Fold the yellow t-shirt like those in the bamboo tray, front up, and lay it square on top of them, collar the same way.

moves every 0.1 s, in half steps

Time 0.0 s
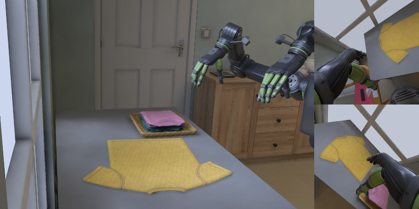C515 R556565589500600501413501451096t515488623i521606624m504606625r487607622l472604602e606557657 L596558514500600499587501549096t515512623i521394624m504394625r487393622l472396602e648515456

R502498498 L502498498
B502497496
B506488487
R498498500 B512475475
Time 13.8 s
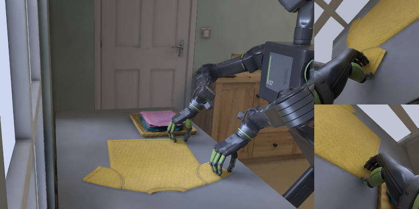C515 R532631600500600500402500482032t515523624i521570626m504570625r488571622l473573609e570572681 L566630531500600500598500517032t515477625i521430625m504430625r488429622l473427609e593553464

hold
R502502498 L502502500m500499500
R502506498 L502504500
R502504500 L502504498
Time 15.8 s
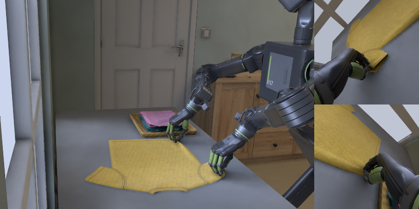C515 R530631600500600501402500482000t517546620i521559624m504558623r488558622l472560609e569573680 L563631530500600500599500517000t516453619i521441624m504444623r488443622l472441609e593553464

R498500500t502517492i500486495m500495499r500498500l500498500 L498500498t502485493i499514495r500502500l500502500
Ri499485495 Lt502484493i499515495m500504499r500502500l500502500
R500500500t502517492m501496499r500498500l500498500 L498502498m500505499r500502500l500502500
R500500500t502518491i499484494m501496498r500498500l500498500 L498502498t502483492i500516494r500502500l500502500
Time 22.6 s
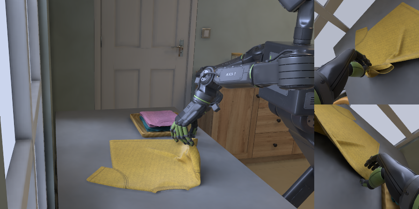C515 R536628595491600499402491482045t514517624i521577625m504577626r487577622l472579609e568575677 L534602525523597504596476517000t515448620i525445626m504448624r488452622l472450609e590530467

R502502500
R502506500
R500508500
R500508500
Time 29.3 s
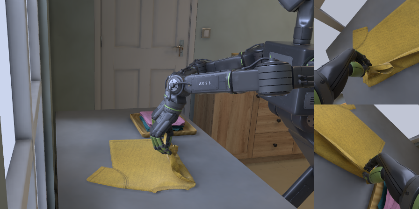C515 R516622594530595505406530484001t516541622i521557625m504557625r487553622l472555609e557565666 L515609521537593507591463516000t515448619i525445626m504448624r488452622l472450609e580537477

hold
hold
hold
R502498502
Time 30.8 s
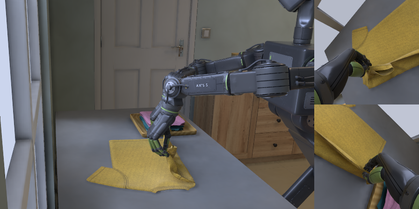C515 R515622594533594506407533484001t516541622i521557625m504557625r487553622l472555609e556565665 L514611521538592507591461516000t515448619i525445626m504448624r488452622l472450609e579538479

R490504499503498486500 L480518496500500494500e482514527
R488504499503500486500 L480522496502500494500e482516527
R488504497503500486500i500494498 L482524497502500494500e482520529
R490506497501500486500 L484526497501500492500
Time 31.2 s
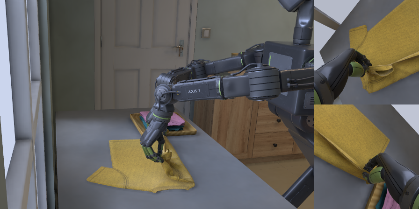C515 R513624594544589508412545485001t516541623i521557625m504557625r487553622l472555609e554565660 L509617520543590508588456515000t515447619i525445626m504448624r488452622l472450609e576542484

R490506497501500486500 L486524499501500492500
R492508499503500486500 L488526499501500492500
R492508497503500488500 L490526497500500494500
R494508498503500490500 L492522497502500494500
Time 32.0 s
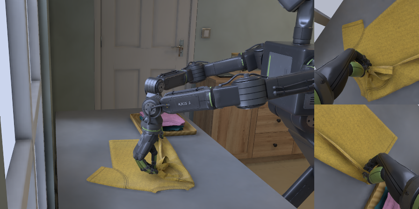C515 R510627593557581510420558486001t516541623i521557625m504557625r487553622l472555609e551566651 L505626519552585509584447515000t515447619i525445626m504448624r488452622l472450609e571551495

hold
L504498500
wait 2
L502498500
hold
R502498498
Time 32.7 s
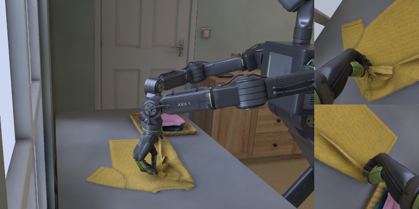C515 R510627593558581510420558486001t516541623i521557625m504557625r487553622l472555609e551566651 L505626519552585509584447515000t515447619i525445626m504448624r488452622l472450609e571551495

hold
hold
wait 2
R502496500500500502500t500506498i500496499m500499499r500502500l500502500 L504496500500500502500t503487493i495515493m501505497r500498500l499498500
R504496500500500506500t499496500i500504500m500506500r500508500l499508501 L504496500500500506500t501505501i496504497m500495500r500493500l499492501
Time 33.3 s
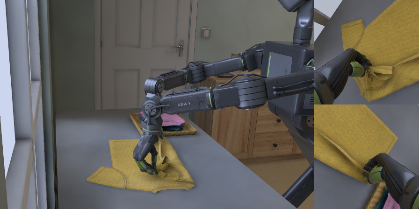C515 R510627593557581510420558486002t516541623i521557625m504557625r487553622l472555609e551566651 L505626520552585509584448515000t515447619i525445626m504448624r488451622l472449609e571551495

R504496500499500510500t499484502i500513501m500513501r500519501l500516500 L502496500497500508500t501524505i498488500m500484501r500481501l499479501
R504496500499500510500t499480502i500516501m500513501r500514500l501513500e501494512 L502496498497500508500t501528506i498483500r500480500l501478500
R502496500497500508500m500510500r500508499l501510499 L502496500499500508500t501535505i498484499m500485501
R500496500497500508500r500506499l501507500 L500496500499500508500t500517501i498492499m500491500r500491499
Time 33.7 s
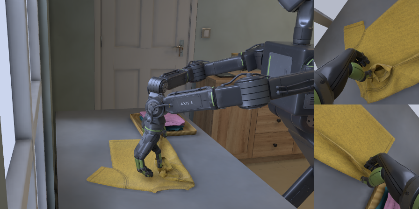C515 R510627593552585509416553485034t515523625i521572626m504572625r487569622l472571609e552565654 L505626520547588508587453515030t516474625i522428626m504431625r488431622l472426610e572550492

R500498500499500510500m500502500l500505500 L500496500499500508500t499506500i499498500m500495500
R500498502499500510500r500503500 L500496500499500508500
R500496500497500510500 L500496500499500508500
R502496500497500510500 L500496500497500508500t500499500
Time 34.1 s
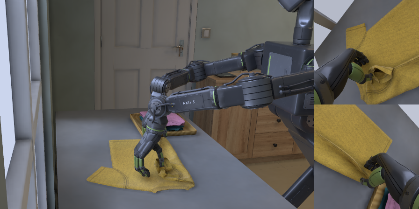C515 R509627593546588508413547485038t515520625i521574626m504574625r487574622l472576609e553566657 L504626520542590508589457515039t515480625i521426626m504426625r487426621l473425610e573549489

R500498502499500510500 L500498500497500510500
R500498502499500510500 L500498500499500510500e500494494
R500498500497500510500 L498498500499500510500e498492498
R500496500497500512500 L498496500499500510500
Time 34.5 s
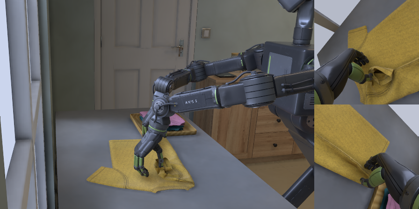C515 R509627593539592507410539484038t515520625i521574626m504574625r487574622l472576609e554566659 L503626520535593506592464516039t515480625i521426626m504426625r487426621l473425610e574547487

R496496502499500512500 L496496500497500510500
R494498502499500512500 L494498500497498510500
R490498499497500512500 L492498501499500510500
R488498501497500514500 L488500499499500512500
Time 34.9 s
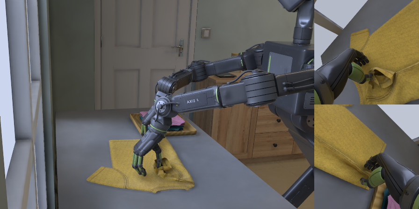C515 R506627593530595505406531483038t515520625i521574626m504574625r487574622l472576609e555566661 L501626520528596505594471517039t515480625i521426626m504426625r487426621l473425610e574547486

R484498503497500514500 L484500499497500512500
R482500501497500514500 L482500501497500512500
R480500500497502514500 L482498501497500512500
R480500500499500514500 L480500498499500512500
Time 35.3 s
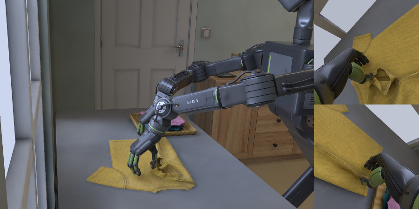C515 R502628594521598503404521483038t515520625i521574626m504574625r487574622l472576609e556567662 L497627520520598503597480517039t515480625i521426626m504426625r487426621l473425610e574547487

R478498500499500514500 L480500498499500512500
R478498500497500514500 L478498498499500512500
R478498500497500512500 L480498498497500512500
R478500500499500510500 L480498498497500512500
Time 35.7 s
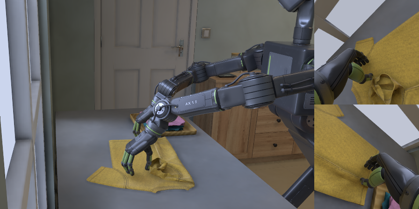C515 R496628594511599502402511482038t515520625i521574626m504574625r487574622l472576609e556568663 L491627519511599502598488517039t515480625i521426626m504426625r487426621l473425610e574549488

R478498496499500510500 L480498498499500510500
R480496496497500508500 L482496497499500508500
R480490498497500508500 L484492497500498506500
R480486498499502508500e493490491 L484486497500500506500
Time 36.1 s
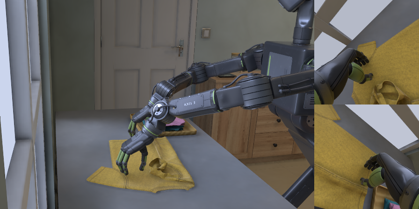C515 R491628593505600501402505482038t515520625i521574626m504574625r487574622l472576609e556569662 L487626518506600501598494518039t515480625i521426626m504426625r487426621l473425610e573550490

R478480496500502506500 L482478497497500508500
R478476494500500506500 L482474497
R480474494500500506500 L484472497500500506500
R482472495 L486472497
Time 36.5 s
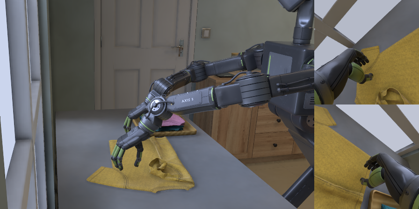C515 R486623592501600500401501483038t515520625i521574626m504574625r487574622l472576609e554566660 L482622518501600500598499517039t515480625i521426626m504426625r487426621l473425610e572548491

R488480497500500502500 L492480495
hold
L502498500
hold
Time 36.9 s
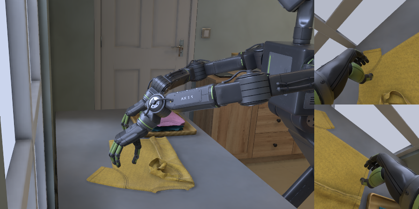C515 R484621592500600500401500483038t515520625i521574626m504574625r487574622l472576609e553565659 L481620517500600500598500517039t515480625i521426626m504426625r487426621l473425610e572548492

L504498500t500494500i500507500m500506500r500506500l500505500
L512492501500502502500t500488500i500513500m500512500r500512500l500511500
L520484502t500494500i500506500m500506500r500507500l500506500e505484484
L528478502500504502500t500494499i500504499r500507500l500506500e508474479
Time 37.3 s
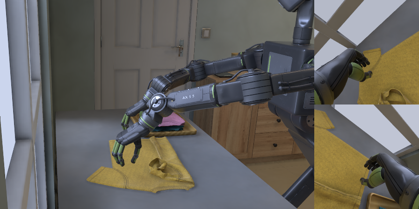C515 R484621592500600500401500483038t515520625i521574626m504574625r487574622l472576609e554565659 L482619518499600500599501517021t515471625i521436626m504435625r487435621l472433610e573546490

L534478505500506500500t500496500i500503500m500504500e514478473
L540480505500506500500t500497499i500504499m500502499e514482471
L544482505500506502500t501493498i500506499m500503499
L552490506500506502500t500499500i500502500m500501500
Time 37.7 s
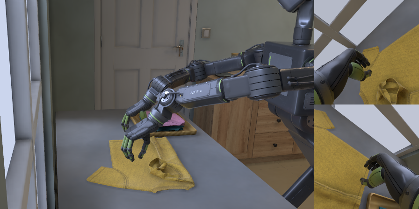C515 R484621592500600500401500483038t515520625i521574626m504574625r487574622l472576609e553565659 L489615519499600500599501513014t515467624i521439625m504437625r487439622l472436610e576541483

L560494509500508502500t500495499i500502499m500502500
L571498512500508502500t499502501i500498500
L579496512500508502500
L583498513500508504500i500498501e533496460
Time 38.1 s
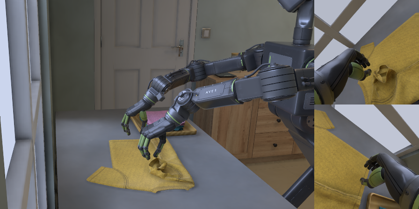C515 R484621592500600500401500483038t515520625i521574626m504574625r487574622l472576609e553565659 L502614521496600500600504507010t515465624i521441625m504439625r487439622l472436610e583539473

L581498512500510504500m500500501e531494466
L569500511500508502500
L557500511500506502500t500501500
L544504507500506502500
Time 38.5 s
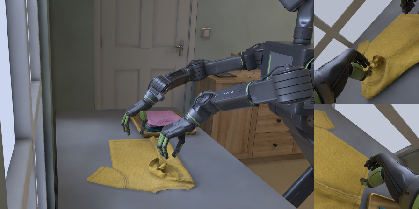C515 R484621592500600500401500483038t515520625i521574626m504574625r487574622l472576609e553565659 L519614524493600500600507501013t515467624i521439625m504439626r487439622l472436610e590539466

L532508504500506504500
L524512504
L520514504500502502500
L514514503500504502500
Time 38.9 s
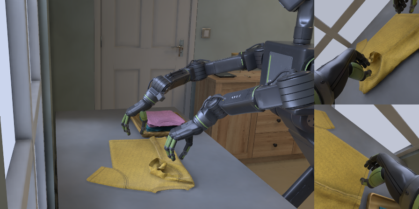C515 R484621592500600500401500483038t515520625i521574626m504574625r487574622l472576609e553565659 L524617525491600500600509498013t515467624i521439625m504439626r487439622l472436610e592542464

L510512503
L506506500502500502500
L502502500500500502500
hold
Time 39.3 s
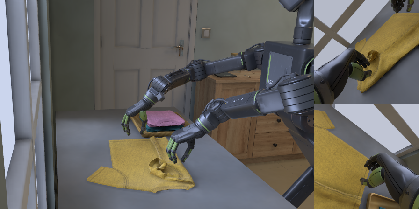C515 R484621592500600500401500483038t515520625i521574626m504574625r487574622l472576609e553565659 L525619525489599501599511497013t515467624i521439625m504439626r487439622l472436610e593544464

hold
L500504500
L500510502500498500500
L500518502500498502500
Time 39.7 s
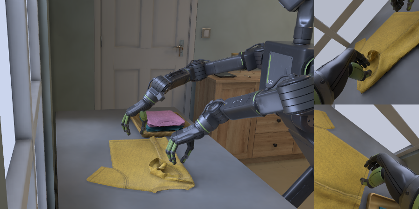C515 R484621592500600500401500483038t515520625i521574626m504574625r487574622l472576609e553565659 L525620525490599500599510497013t515467624i521439625m504439626r487439622l472436610e592544464

L498522504500498502500e491512507
L498522504502496502500
L498520504
L500518502500498502500
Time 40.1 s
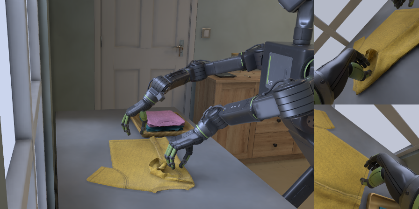C515 R484621592500600500401500483038t515520625i521574626m504574625r487574622l472576609e553565659 L524625526488599500599512499013t515467624i521439625m504439626r487439622l472436610e591548466

L500516502
L500508500500498500500
hold
hold
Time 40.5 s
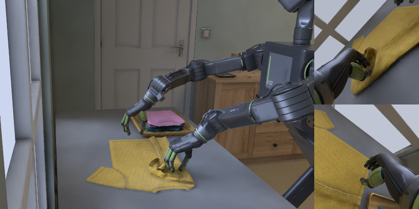C515 R484621592500600500401500483038t515520625i521574626m504574625r487574622l472576609e553565659 L524627526488599500599512500013t515467624i521439625m504439626r487439622l472436610e590550466

L502506502
L502514502
L502510500
L502502500
